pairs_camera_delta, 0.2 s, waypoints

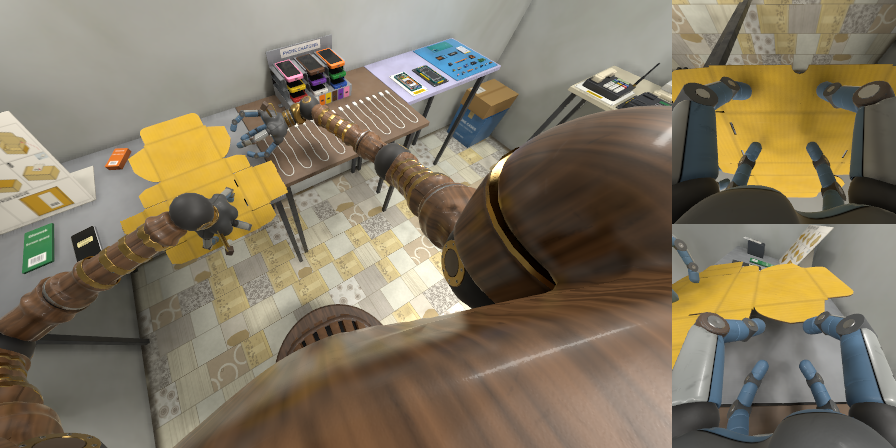R -354 -317 856, -91 41 6, -20 -55 81, 79, tips 0 -49 179, 50 0 179, 0 49 179, -50 0 179. L -381 -19 754, -26 3 97, -31 95 -11, 121, tips 0 73 179, 72 -1 179, 0 -68 179, -68 0 179. Base. Head -26 61. Camera 1497, 0 -48 -88

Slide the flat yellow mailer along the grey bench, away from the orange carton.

R: position x=+0 y=+0 z=+1 grip=+1 thumb thumb_x=+0 thumb_y=+0 thumb_z=+0 index index_x=+1 index_y=+0 index_z=+0 middle middle_x=+0 middle_y=+1 middle_z=+0 ring ring_x=-1 ring_y=+0 ring_z=+0 | L: position x=-1 y=+0 z=+1 rotation rx=-0.1 ry=-0.3 rz=+0.1 grip=-26 thumb thumb_x=+0 thumb_y=-13 thumb_z=-2 index index_x=-26 index_y=+1 index_z=-4 middle middle_x=+0 middle_y=+23 middle_z=-4 ring ring_x=+23 ring_y=+0 ring_z=-4 | base forward=+0 left=+0 turn_left=+0.0
